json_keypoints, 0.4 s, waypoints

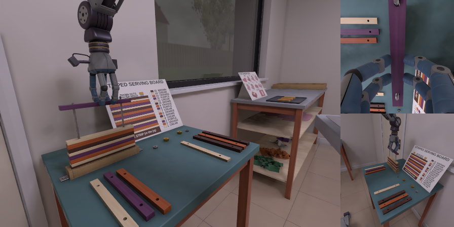R 842 -40 1056, -3 4 -100, 96 -28 -4, 16, tips 19 -15 146, 18 17 146, -18 16 146, -18 -16 145. Base. Camera 385 331 1132, 48 -85 -23, -87 -49 -4
{"arm": {"points": [845.0, -44.2, 1176.0, 824.5, -34.8, 1056.8, 858.6, -44.7, 1055.4], "thumb": [18.5, -14.9, 145.6], "index": [18.4, 16.7, 145.6], "middle": [-18.4, 15.9, 145.6], "ring": [-18.4, -15.7, 145.3]}, "base": [0.0, 0.0, 0.000]}

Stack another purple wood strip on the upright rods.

{"arm": {"points": [841.3, -39.2, 1139.0, 830.6, -35.9, 1019.1, 850.6, -41.8, 1018.9], "thumb": [18.5, 5.8, 134.8], "index": [18.4, -14.2, 129.8], "middle": [-18.4, -15.0, 129.6], "ring": [-18.4, 13.7, 130.5]}, "base": [-0.1, -0.1, 0.000]}
